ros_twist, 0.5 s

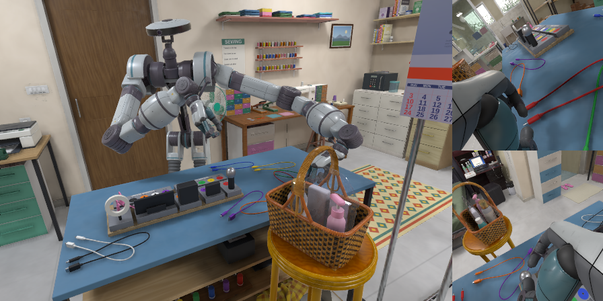R 563 313 272, -6 66 -75, 96 -17 -23, 9, tips 24 37 133, 26 79 135, 9 54 93. L 563 724 32, 7 -14 -99, -46 87 -16, 9, tips 24 -37 133, 26 -79 135, 9 -54 93. Base. Camera 1573 432 576, -93 -9 -35, -8 100 -4

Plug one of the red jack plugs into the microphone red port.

right_twist: {linear: {x: 0.000, y: 0.000, z: 0.000}, angular: {x: 0.00, y: 0.00, z: 0.00}}
right_gripper: {position: 0.009}
right_thumb: {thumb_x: 0.000, thumb_y: 0.000, thumb_z: 0.000}
right_index: {index_x: 0.000, index_y: 0.000, index_z: 0.000}
right_middle: {middle_x: 0.000, middle_y: 0.000, middle_z: 0.000}
left_twist: {linear: {x: 0.026, y: -0.041, z: -0.032}, angular: {x: 0.06, y: 0.02, z: -0.02}}
left_gripper: {position: 0.009}
left_thumb: {thumb_x: 0.000, thumb_y: 0.000, thumb_z: 0.000}
left_index: {index_x: 0.000, index_y: 0.000, index_z: 0.000}
left_middle: {middle_x: 0.000, middle_y: 0.000, middle_z: 0.000}
cmd_vel: {linear: {x: 0.000, y: 0.000}, angular: {z: 0.000}}
